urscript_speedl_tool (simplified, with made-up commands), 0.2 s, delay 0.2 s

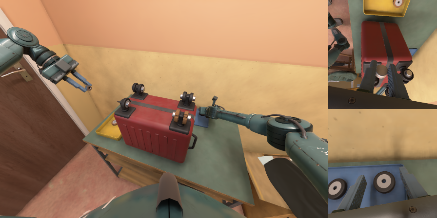R 301 530 611, 10 59 80, 99 0 -12, 62. L -341 236 425, 56 82 5, 32 -28 91, 21. Base. Head 2 41. Camera 592, 0 65 76, 100 0 0

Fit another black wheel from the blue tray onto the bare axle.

right: speedl(in_tool([-0.021, -0.004, 0.024, 0.02, 0.00, -0.01]), a=5)
right: rq_move(111)
left: speedl(in_tool([0.000, 0.000, 0.000, 0.00, 0.00, 0.00]), a=5)
left: rq_move(254)
set_base([0.000, 0.000, 0.00])
set_head([0.00, 0.00])
